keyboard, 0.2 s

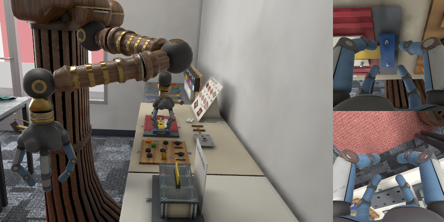R -326 445 728, 0 100 0, 93 0 37, 60, tips 0 -40 179, 40 0 179, 0 40 179, -40 0 179. L 7 572 1604, 0 100 -1, 72 0 -69, 74, tips 0 46 179, 48 0 179, 0 -47 179, -47 0 179. Base. Camera 644, 2 29 96, 100 -5 0

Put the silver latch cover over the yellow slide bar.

R> x1 L> d18 r11 s7 x20 thumb 0 -4 0 index -6 0 0 middle 0 6 0 ring 4 0 0
